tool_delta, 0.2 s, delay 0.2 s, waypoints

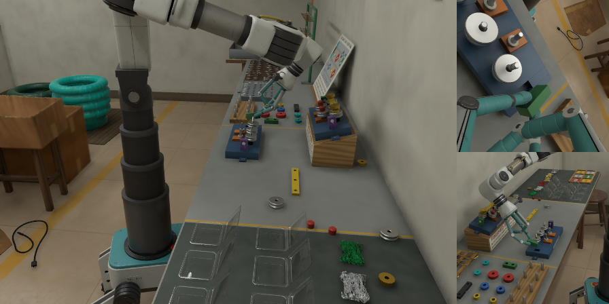R 105 465 1337, -59 80 10, -26 -32 91, 34, tips 0 -8 200, -38 -22 123, -14 12 202. Base. Camera 544, 0 42 91, 100 0 0

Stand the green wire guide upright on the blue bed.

R519506497532436491486t500507498i500500500m507492497 B500500500
